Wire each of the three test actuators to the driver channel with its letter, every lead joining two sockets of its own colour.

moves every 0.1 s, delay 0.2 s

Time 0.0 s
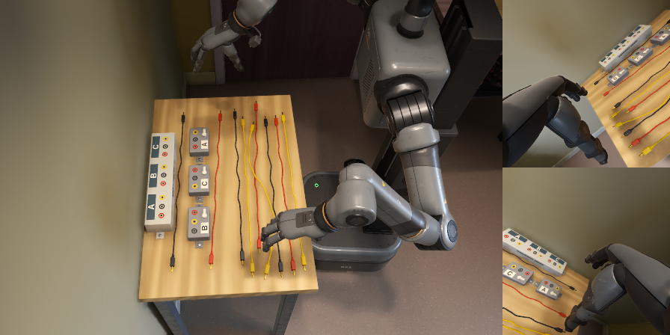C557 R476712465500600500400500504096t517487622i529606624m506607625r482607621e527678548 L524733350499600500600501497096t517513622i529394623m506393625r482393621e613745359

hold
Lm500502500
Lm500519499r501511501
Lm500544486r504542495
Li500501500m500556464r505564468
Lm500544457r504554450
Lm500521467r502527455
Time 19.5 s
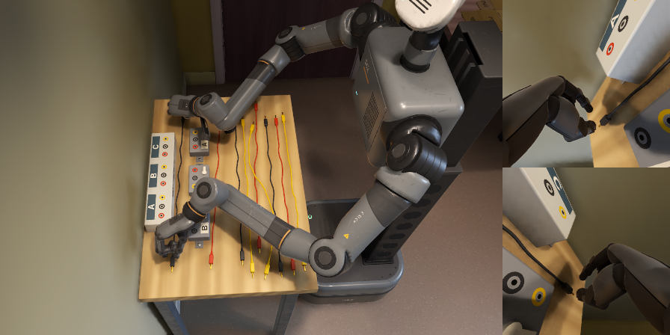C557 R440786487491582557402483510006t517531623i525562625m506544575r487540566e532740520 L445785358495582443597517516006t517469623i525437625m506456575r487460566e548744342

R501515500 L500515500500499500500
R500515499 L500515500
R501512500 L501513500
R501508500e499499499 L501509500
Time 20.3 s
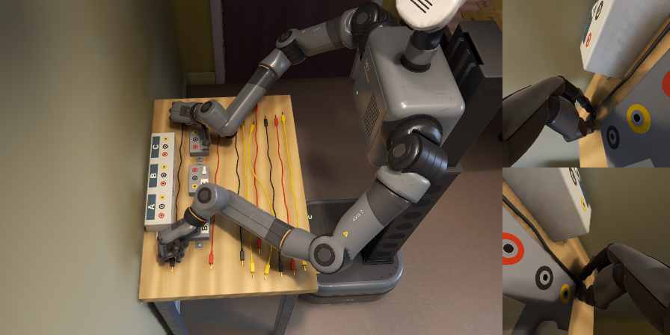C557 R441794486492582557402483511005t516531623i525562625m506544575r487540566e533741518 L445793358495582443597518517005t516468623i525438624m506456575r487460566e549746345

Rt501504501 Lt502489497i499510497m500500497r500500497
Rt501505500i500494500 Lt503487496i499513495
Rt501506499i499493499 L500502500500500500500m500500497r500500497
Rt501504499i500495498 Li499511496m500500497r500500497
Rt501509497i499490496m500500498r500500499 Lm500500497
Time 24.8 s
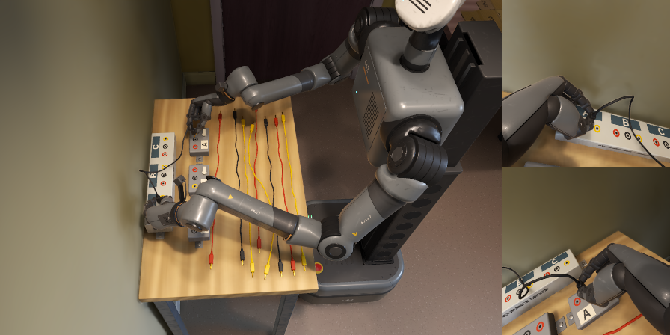C557 R455779463467564431423524559000t516534623i524556625m506545564r487542557e571764516 L435772392482564574588476542000t516464623i525441624m506455565r486457557e555757359

hold
R499502500 L501501501501500500500
R499504500501500500500 L502502502
R500505500 L501503502501500500500
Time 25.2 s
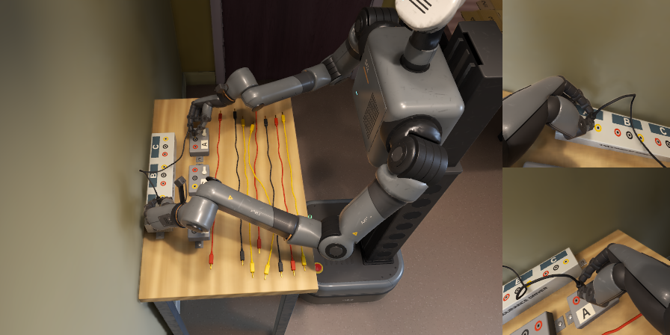C557 R455780463467565431423524559000t516534623i524556625m506545564r487542557e571764516 L435772392482564575588476542000t516464623i525441624m506455565r486457557e555757359

R500504500 L501504501
R500505500 L501505500
R501504500 L500505499
hold
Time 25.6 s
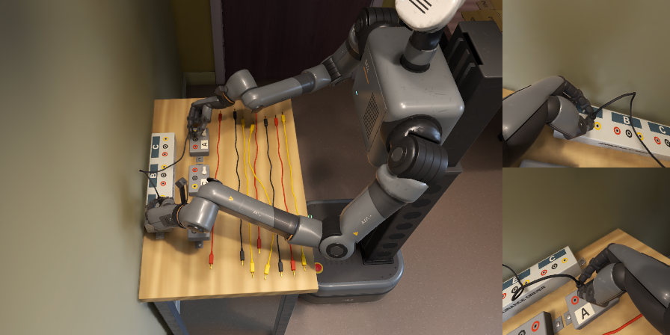C557 R455782463467565432423524560000t516534623i524556625m506545564r487542557e571764516 L436774393482563575588476542000t516464623i525441624m506455565r486457557e556758360

R500501500
hold
hold
R499502502500496500500t502510497 L499503499500504500500t502492498i499507498
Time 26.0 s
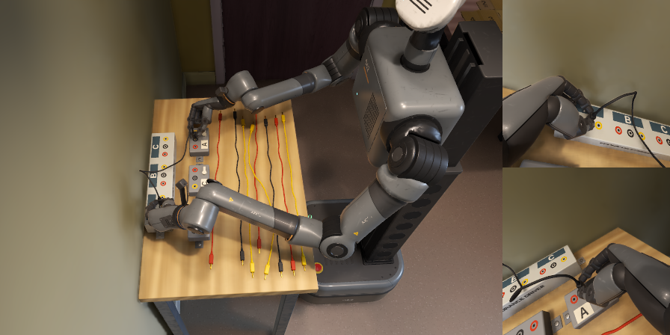C557 R455783463467565432423524560000t516534623i524556625m506545564r487542557e572764516 L436775393482563575588476542000t516464623i525441624m506455565r486457557e556758360

R498505502500492500500t503515496i499487495 L498505499500508500500t503488496i499511496
R497508502500491500500t503517495i499485494r500501500 L497508499500509500500t503485495i499514495m500500499
R496510501500493499500t503519493i498482492 L497511500500508500500t503482494i499517493r500500499
R498510499500502499500t504522492i498480491m500500499 L499514501500498499500t503479492i498519491
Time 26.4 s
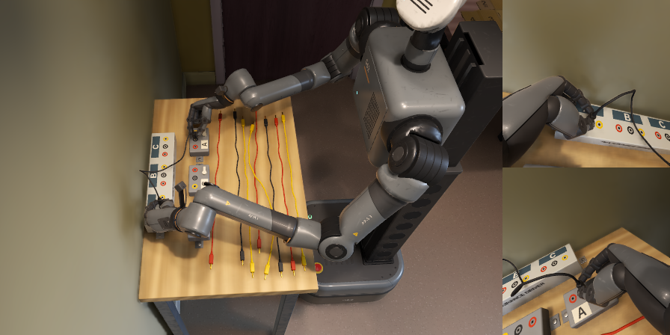C557 R455784463473565429418523552000t516535623i524556625m506545564r487542557e570762519 L435775392488563577591477533000t517464623i525442624m506455564r486457557e553756358

R500511498500513499500t504525490i498478489 L500513501499487499500t504477490i498522489
R501512498500518499500t505528488i498476487 L502512502499482499500t504474488i498524488
R500511498501517499500t506531487i498474486 L501512502500484499500t504472488i498524488
R497509499501504499500 L498512502500497498500
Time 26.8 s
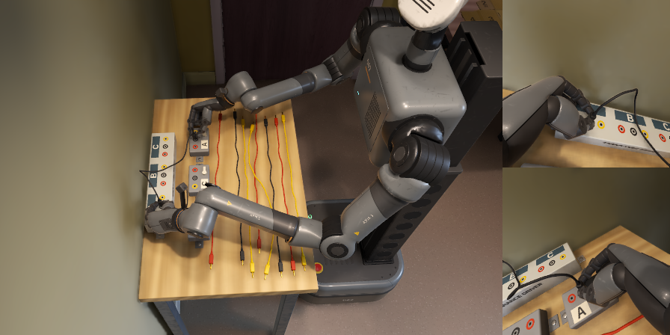C557 R455786463464564432425524562000t515535623i524555624m506545563r486543557e573765513 L435777392477563574586477545000t516463623i524443624m506455564r486457557e557759361

R495508500501491499500t507529487 L496512501499509498500t505473488
R494508500500491499500 L496512500499509498500
R495507500500496499500
L498511501
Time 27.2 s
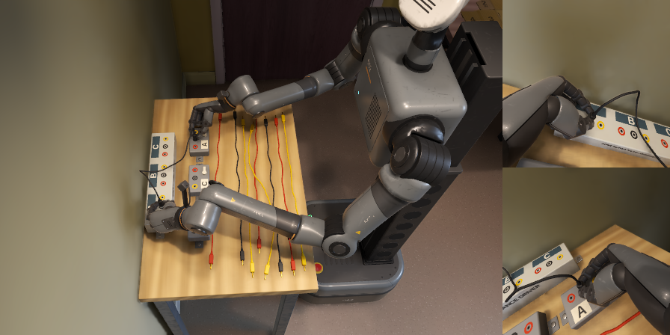C557 R455786463466564431424524560000t514535623i524554624m506545563r486543557e573765514 L435777392480563575588477542000t516463623i524443624m506455564r486457557e556758360

hold
Rt508531486i498473485 L498511501499502499500t506472487i498525487
R498504500t508532486e499499503 L497511500499509499500t506471486i498526486
R499501500i498472484 L497511499500513498500
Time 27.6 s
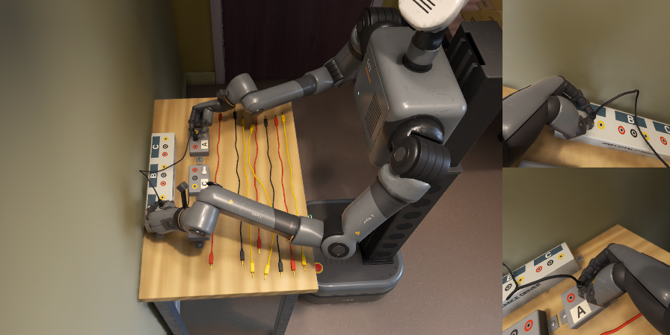C557 R455786463467564431423524559000t514535623i524554624m506545563r486543557e572765514 L435777392481563575588478541000t516463622i524443624m506455564r486457557e555758360

R499500500 L499511499500502498500
Rt508532485 L502511500499489498500
L504511502499482499500
L503511502499483499500
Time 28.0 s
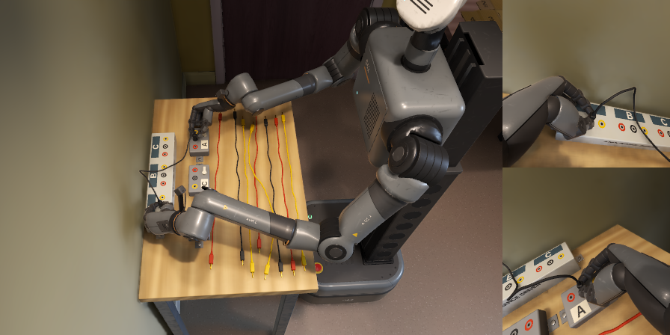C557 R455786463467565431423524559000t514536623i524555625m506545563r486543557e572764515 L435777392483563576589477539000t516463622i524443624m506455564r486457557e555757359

L500511501499497498500
L498511501499510498500
L498511500500509499500
R499501501 L498508500500504499500
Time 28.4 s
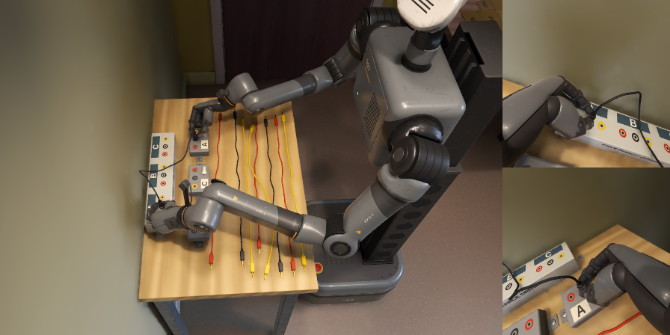C557 R455786463467565431423524559000t514536623i524555625m506545563r486543557e572764515 L436778392479563574587477544000t515462622i524443624m506455564r486457557e557759360

hold
hold
R497501500t510529487i498472484 L499503500t506473488i498525487
R496500500t509527489i498475487 L499500500t505476490i498523489
